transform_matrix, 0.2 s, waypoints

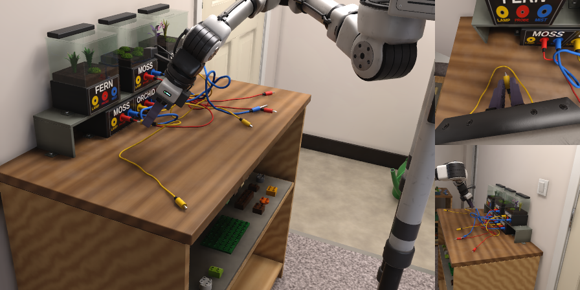R 712 173 90, 51 16 -85, 30 -95 1, 12. Camera 166 1032 525, 35 -83 -44, -91 -42 5
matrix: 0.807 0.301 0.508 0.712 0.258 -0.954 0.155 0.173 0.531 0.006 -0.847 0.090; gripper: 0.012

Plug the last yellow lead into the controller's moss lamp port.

matrix: 0.842 0.182 0.508 0.741 0.159 -0.983 0.089 0.148 0.516 0.006 -0.857 0.130; gripper: 0.000
